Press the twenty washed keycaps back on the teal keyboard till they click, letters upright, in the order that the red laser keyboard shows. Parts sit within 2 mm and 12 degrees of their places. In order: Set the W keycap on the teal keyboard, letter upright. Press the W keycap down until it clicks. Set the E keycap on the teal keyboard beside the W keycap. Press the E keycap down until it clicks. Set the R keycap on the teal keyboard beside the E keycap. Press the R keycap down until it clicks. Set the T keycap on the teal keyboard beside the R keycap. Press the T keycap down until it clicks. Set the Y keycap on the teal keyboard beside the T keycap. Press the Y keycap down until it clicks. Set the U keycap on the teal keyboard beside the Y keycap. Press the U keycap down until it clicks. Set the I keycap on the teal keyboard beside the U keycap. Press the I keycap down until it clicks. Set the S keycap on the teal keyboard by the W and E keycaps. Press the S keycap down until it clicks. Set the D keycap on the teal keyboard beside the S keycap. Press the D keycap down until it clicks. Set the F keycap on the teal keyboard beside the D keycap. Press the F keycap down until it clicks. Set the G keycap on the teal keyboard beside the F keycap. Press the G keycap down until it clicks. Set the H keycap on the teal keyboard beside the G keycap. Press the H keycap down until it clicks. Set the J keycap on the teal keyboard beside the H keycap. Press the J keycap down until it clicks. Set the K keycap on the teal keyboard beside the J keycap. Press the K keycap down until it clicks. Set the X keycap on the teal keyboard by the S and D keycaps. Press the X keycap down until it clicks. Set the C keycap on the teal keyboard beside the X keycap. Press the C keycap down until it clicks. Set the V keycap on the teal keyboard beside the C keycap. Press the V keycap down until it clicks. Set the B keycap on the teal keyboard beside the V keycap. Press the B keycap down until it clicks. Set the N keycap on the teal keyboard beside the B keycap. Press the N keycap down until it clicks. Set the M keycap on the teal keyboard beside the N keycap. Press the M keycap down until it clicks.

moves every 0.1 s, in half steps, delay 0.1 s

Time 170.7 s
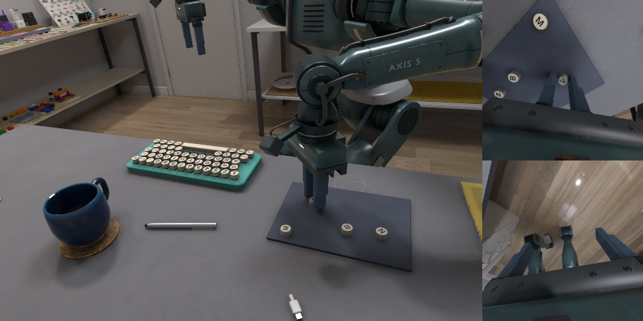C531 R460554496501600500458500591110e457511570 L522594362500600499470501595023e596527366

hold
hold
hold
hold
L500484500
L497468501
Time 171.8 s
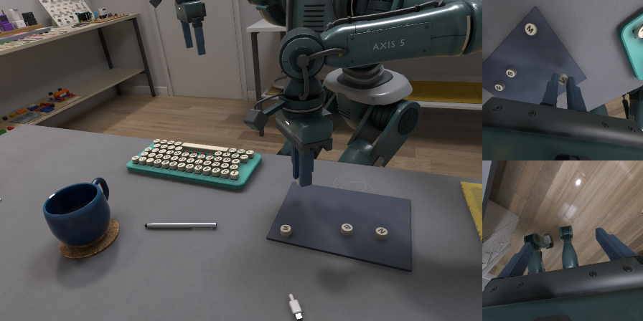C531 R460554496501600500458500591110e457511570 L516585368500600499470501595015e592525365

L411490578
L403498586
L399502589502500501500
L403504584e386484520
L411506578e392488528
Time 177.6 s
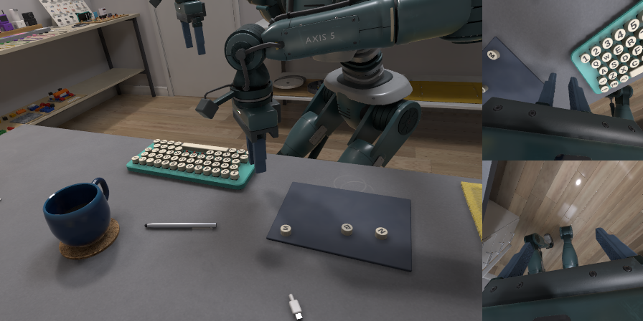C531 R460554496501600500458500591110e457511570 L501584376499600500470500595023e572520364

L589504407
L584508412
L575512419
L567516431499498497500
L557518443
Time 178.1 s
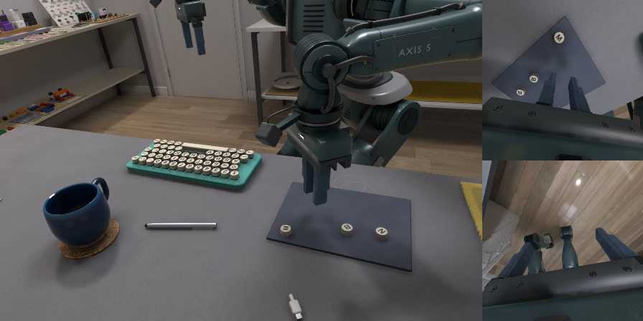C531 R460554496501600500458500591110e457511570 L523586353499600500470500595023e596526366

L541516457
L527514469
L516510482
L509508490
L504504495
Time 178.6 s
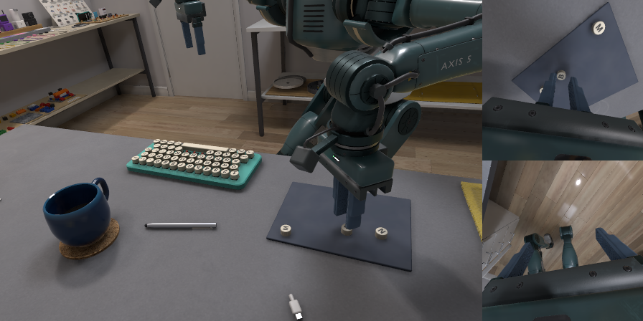C531 R460554496501600500458500591110e457511570 L532590344500600500469500595023e602528368

hold
hold
hold
L497508501
L497514501
L500518500
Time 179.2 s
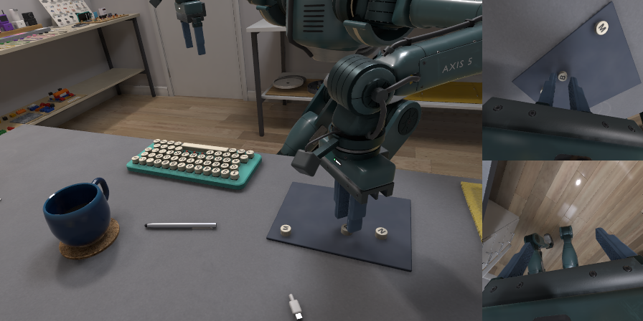C531 R460554496501600500458500591110e457511570 L532591344500600500469500595023e602528368

L500516500
hold
L500502500
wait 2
L500500500500500500477
hold
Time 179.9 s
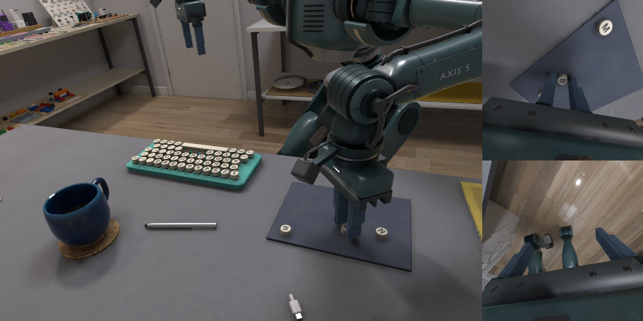C531 R460554496501600500458500591110e457511570 L532594344500600500469500595023e602528368

hold
hold
hold
hold
L500484500
L497470501
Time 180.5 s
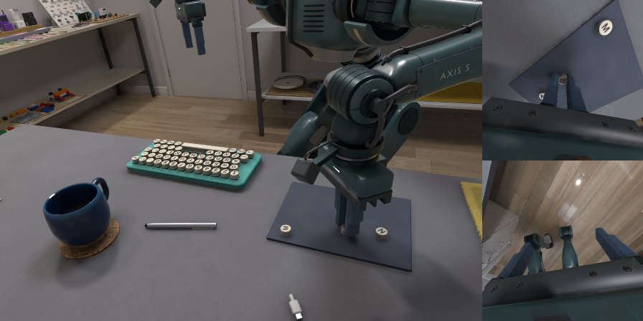C531 R460554496501600500458500591110e457511570 L532594344500600500469500595015e602528368

L491464510500504500500
L481466521500506500500
L462470538500512500500
L447476554500516500500
Re500500500 L431484570500520500500e446478486
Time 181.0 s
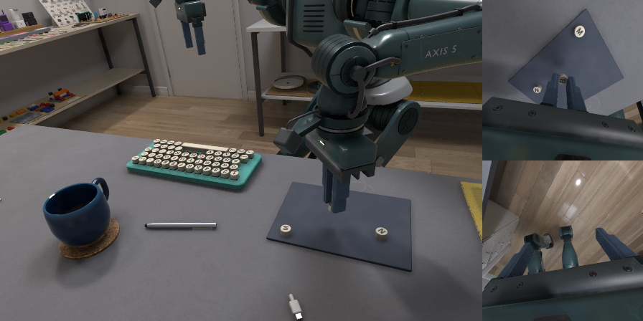C531 R460554496501600500458500591110e457511570 L526585350500600499475501597015e600527367

L420490579500524500500
L413494585500526500500
L411500593502528501500
L409500592502528501500
L407500592502528501500e393478505
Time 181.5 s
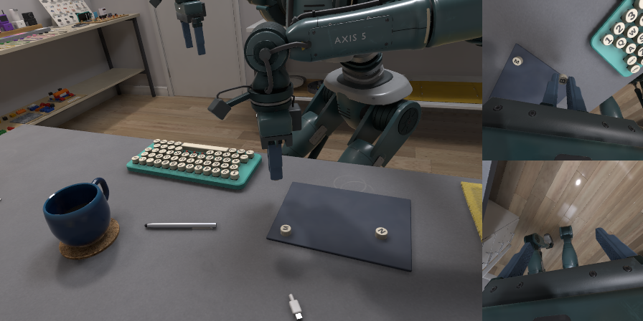C531 R460554496500600500458500591110e457511570 L504583372500600499498501600015e581522364

L409502592500528500500e388478514
L410502590499528502500e392482522
L415504586501526503500
L421506580502524501500
L432510568500520500500
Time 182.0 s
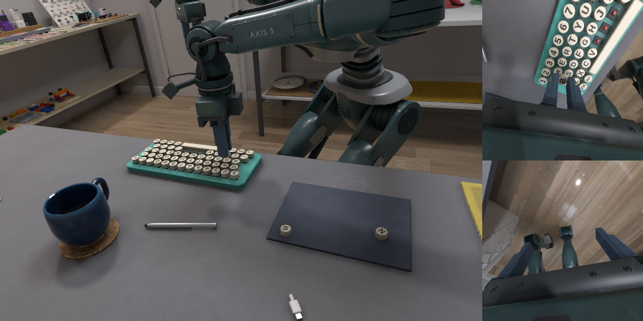C531 R460554496500600500458500591110e457511570 L480584396500600500523500597015e552517368

L442510557499516502500
L457510541499512502500
L472508529502510501500
L482506517e481494513
L491504510500502500500e489496507
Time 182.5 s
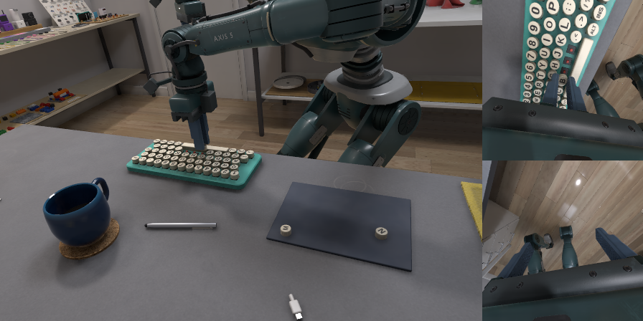C531 R460554496500600500458500591110e457511570 L468586408500600500535500594015e535519376

Le494496504
hold
hold
hold
L498506499500502500500
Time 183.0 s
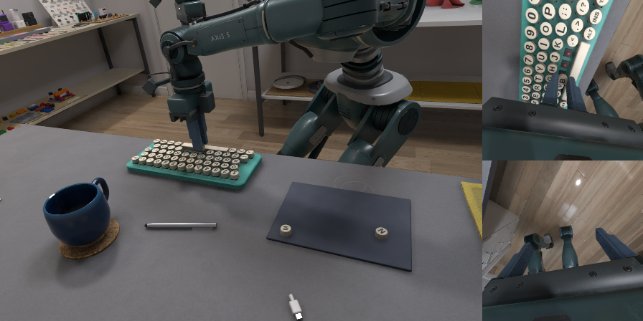C531 R460554496501600500458500591110e457511570 L467586409500600500535500594015e534518377

L498514499
L500516500
L501512498
hold
hold
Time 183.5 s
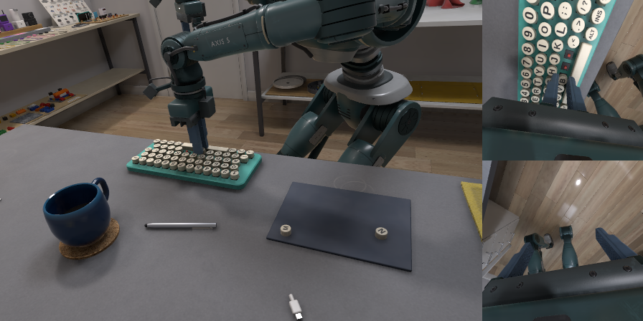C531 R460554496501600500458500591110e457511570 L467589408500600500536500593015e533519377

hold
L500502500
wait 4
L500500500499500502510
L500500500499500502507
hold
hold
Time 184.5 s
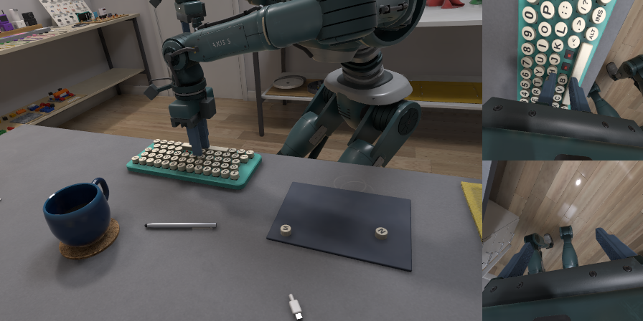C531 R460554496501600500458500591110e457511570 L467589408499600500536501593024e534519377

hold
L500498500
L500494500
hold
hold
hold
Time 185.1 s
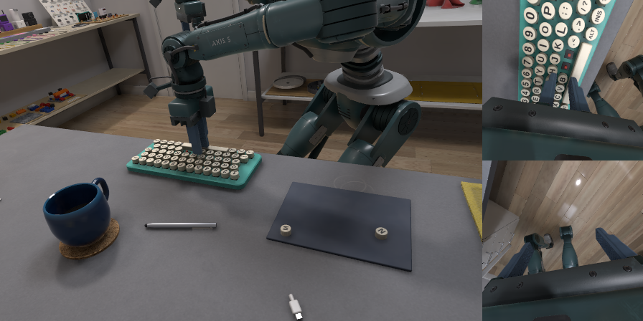C531 R460554496501600500458500591110e457511570 L467589408499600500536501593022e534519377

L500500500501500498478
hold
hold
hold
hold
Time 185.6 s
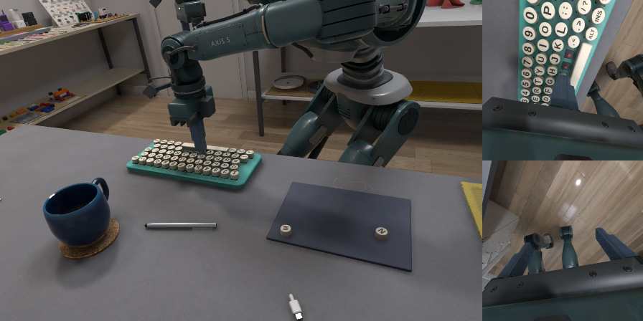C531 R460554496501600500458500591110e457511570 L467589408500600500536500593000e533519377

hold
L500504500
L500510500
L502516501
L502524501
L502530501
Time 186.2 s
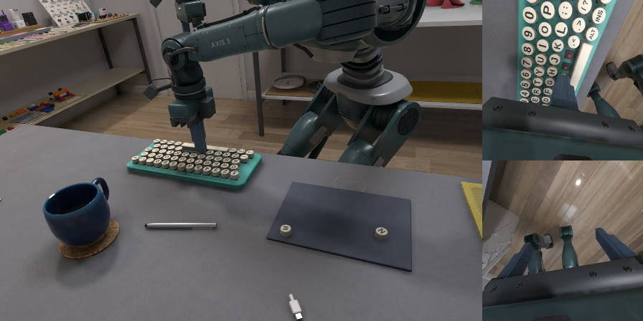C531 R460554496500600500458500591110e457511570 L467589408500600500536501593000e533520377

hold
L502518501
L502498501
L500488500
L500488500
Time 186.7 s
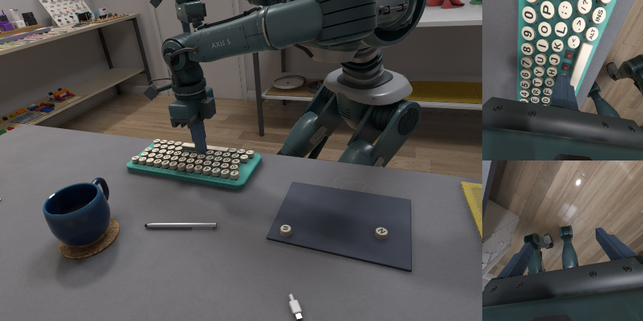C531 R460554496501600500458500591110e457511570 L467589408500600500536500593000e533520377

hold
hold
hold
L506494496499500502523
L514490488
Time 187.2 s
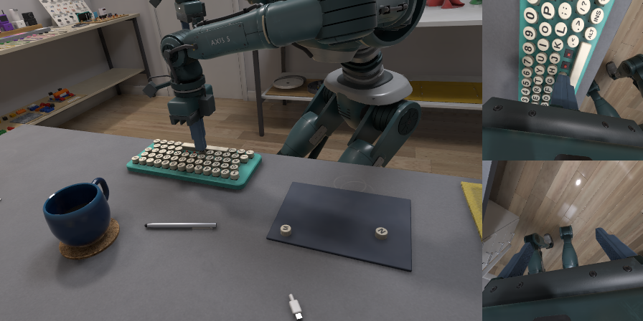C531 R460554496501600500458500591110e457511570 L467588408500600500536500593000e534519377

L530488474
L545488460501498498500
L562490445e570494466
L577492431500496500500e592492463
L591494420500496500500
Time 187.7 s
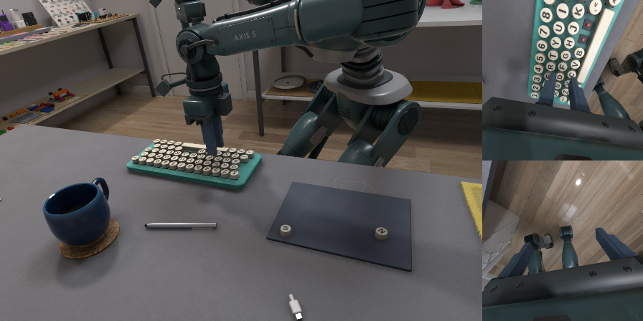C531 R460554496501600500458500591110e457511570 L479585398500600500535500594023e545518371

L597496416500496500500
L600498413501496498500
L598500412501496498500
L598500412500496500500
L597500414498496499500
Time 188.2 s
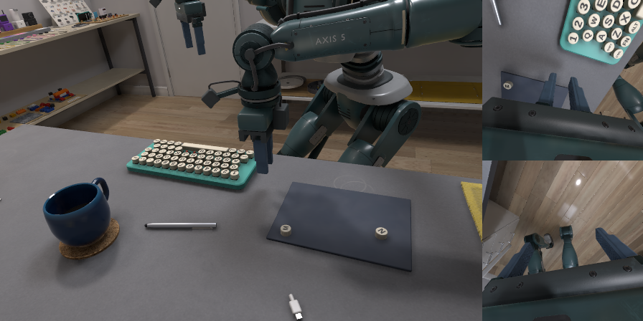C531 R460554496501600500458500591110e457511570 L504584375499600500531500595023e575521364

L600502413499496497500
L597506414501496498500
L592510417500496500500
L584512424498496499500
L572514435
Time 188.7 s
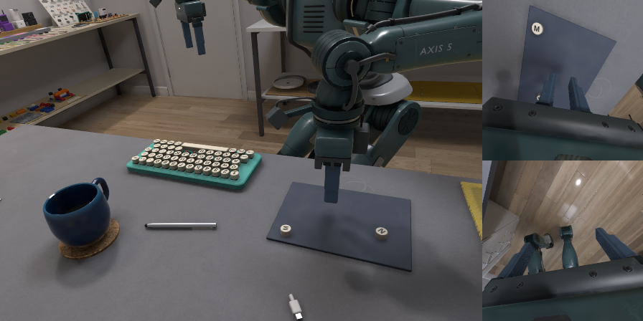C531 R460554496501600500458500591110e457511570 L530586353500600500528500596023e602528368

L560516446498498499500
L545516458500498500500
L533514471
L518510483
L509506490498498499500
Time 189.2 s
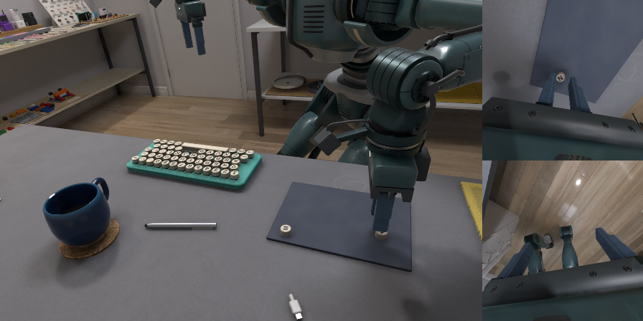C531 R460554496501600500458500591110e457511570 L543589342500600500526500597023e611530372

hold
hold
hold
L500510500
L502518501
L502520501
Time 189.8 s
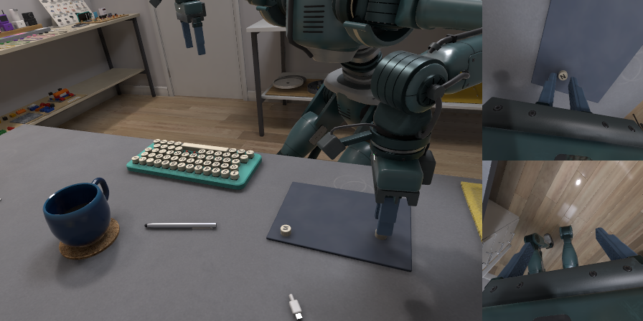C531 R460554496501600500458500591110e457511570 L544591340500600499525501597023e612531372

L500516500
hold
L500504500
hold
hold
L500500500501500498477
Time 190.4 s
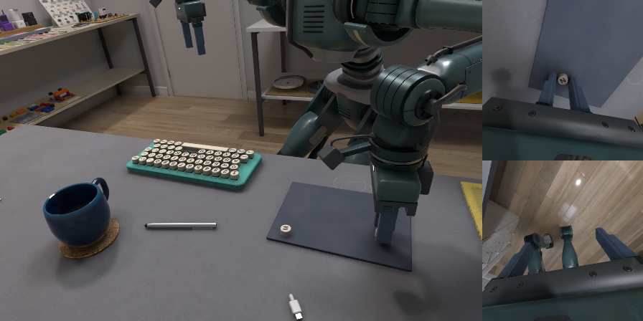C531 R460554496501600500458500591110e457511570 L544594340500600499525500597023e612530372

hold
hold
hold
hold
hold
L500484500
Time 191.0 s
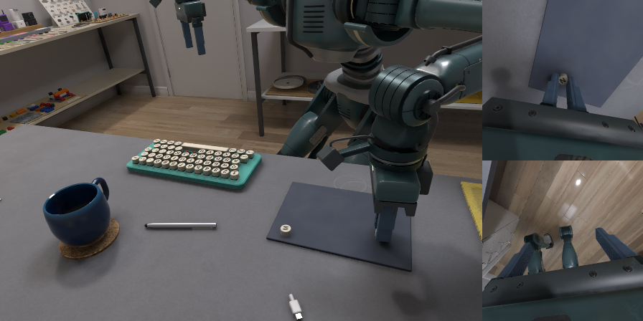C531 R460554496501600500458500591110e457511570 L544594340501600500525500597015e611530372

L497468501
L489462509500498500500
L479464518500496500500
L459468535500490500500
L441474552500486500500
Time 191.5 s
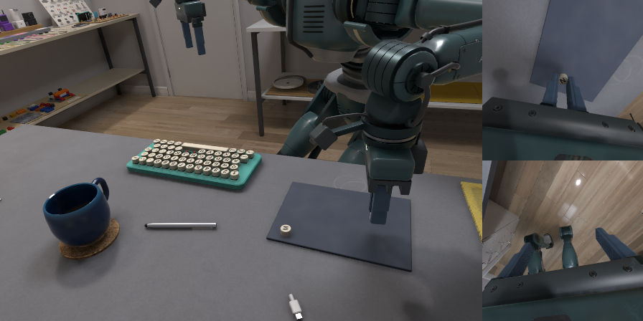C531 R460554496501600500458500591110e457511570 L541586343501600500523500597015e611530371

L424484566500482500500
L413490575500478500500e435480479
Re500498500 L404496582500476500500e420472476
L400498587502474501500e408468478
L401500585501474503500
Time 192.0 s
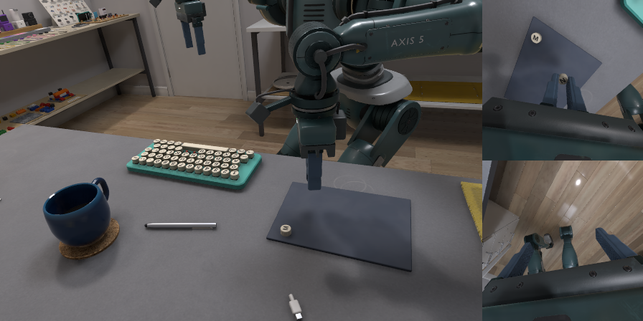C531 R460554496501600500458500591110e457510570 L519583362501600499505501600015e596526366

L400500587501476503500
L400500587500476500500
L400500587500474500500
L398502587499474502500e385480517
L401504585501474503500e381484529
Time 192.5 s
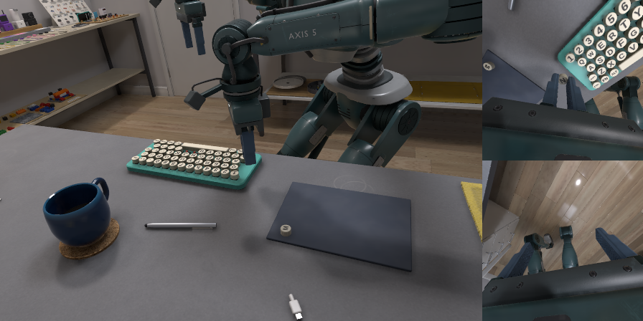C531 R460554496500600500458500591110e457511570 L492583385501600499482501598015e566520364

L404504580501476503500e390490536
L413506575502478501500e400494541
L426508564500482500500
L439508552499486502500
L453510540499488502500
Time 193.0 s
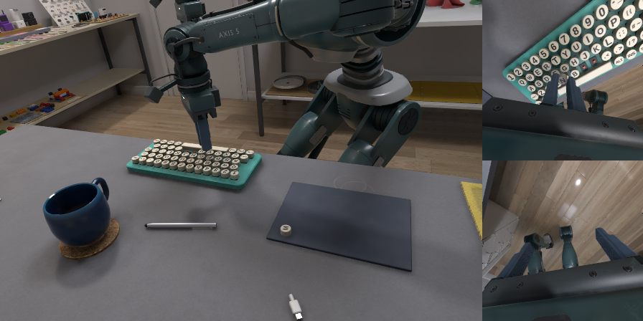C531 R460554496501600500458500591110e457511570 L469585405500600499463501593015e538517374

L466508527499492502500
L480506517500496500500
L489504507502498501500
L497502503
hold
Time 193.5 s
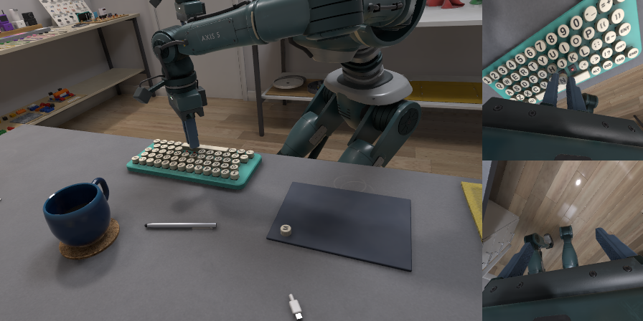C531 R460554496500600500458500591110e457511570 L462586410500600500458500591015e530518379

hold
hold
L501508498
L501516498498500499500
L501518498
L500512500
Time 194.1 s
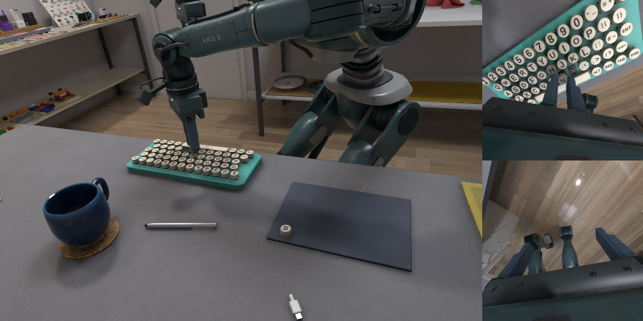C531 R460554496501600500458500591110e457511570 L463588410500600500458500591015e530519379

L500506500
hold
hold
hold
L500500500500500500510
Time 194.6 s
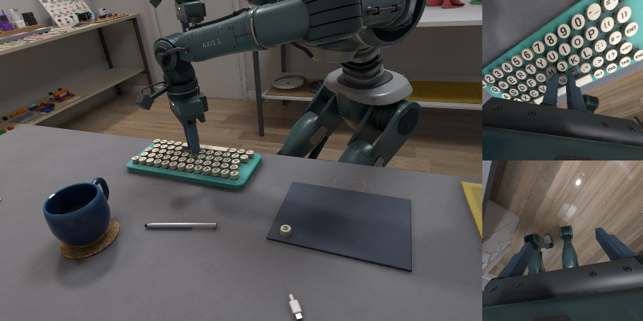C531 R460554496501600500458500591110e457511570 L463590410500600499458501591015e529520380

L500500500500500500507
hold
hold
L500498500
L500494500
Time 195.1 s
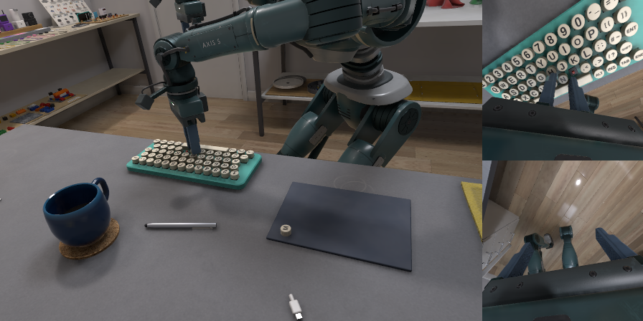C531 R460554496501600500458500591110e457511570 L463590410500600499458501591022e529520380

hold
hold
hold
L500500500500500500478
hold
hold
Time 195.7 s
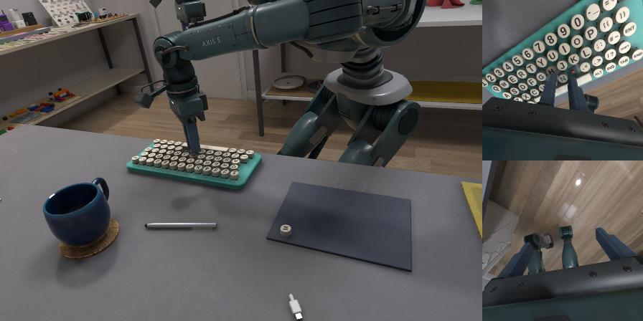C531 R460554496501600500458500591110e457511570 L463589410500600499458501591016e529520380

hold
hold
hold
L500502500
L498510499
L498518499
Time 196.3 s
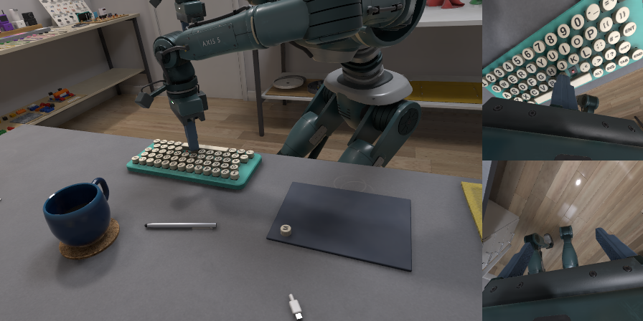C531 R460554496501600500458500591110e457511570 L463589410500600499458501591000e529520379

L498524499
L498530499
L500530500
L498518499
L498500499e499490502
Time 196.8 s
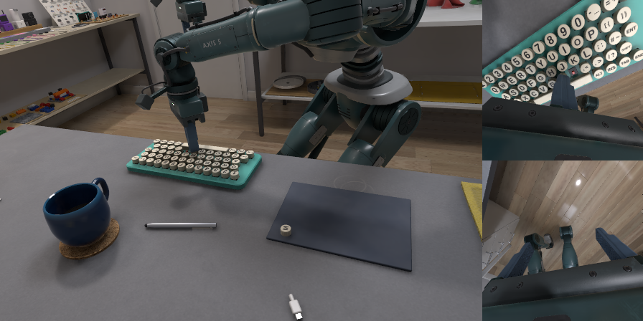C531 R460554496500600500458500591110e457511570 L463590410499600499458501591000e529520380

L498490499e502486501
L498488499
hold
hold
hold
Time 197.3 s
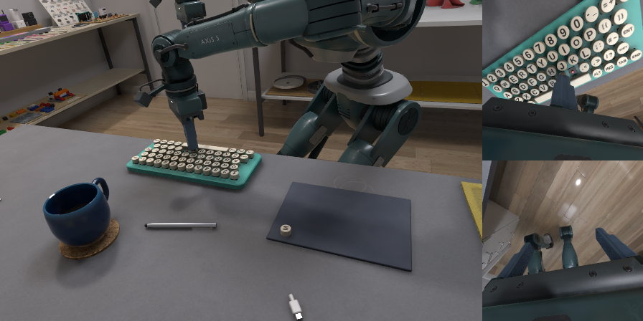C531 R460554496501600500458500591110e457511570 L462588410500600499458501591000e529519380

L506494494500500500523
L511490485500502500500
L524488466
L536488449500504500500
L551490426500506500500
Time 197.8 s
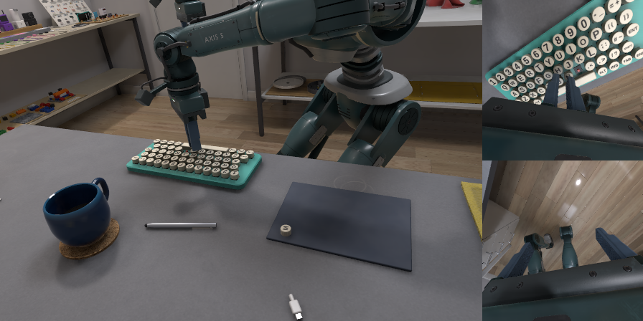C531 R460554496501600500458500591110e457511570 L465586407500600499459501591018e533518377

L563492409500506500500
L575494394500506500500e593500459
L581496388500508500500e600498465
L581500386500510500500
L581504388500508500500
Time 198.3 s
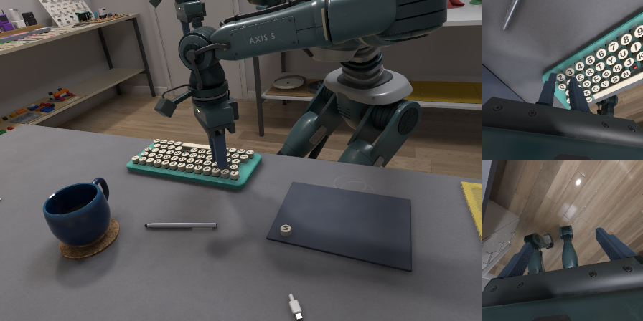C531 R460554496501600500458500591110e457511570 L482584382499600499464500593023e555518367

L575508392500508500500
L570512401501506498500
L560516414499506497500
L551518428498506499500
L536518447e527502500
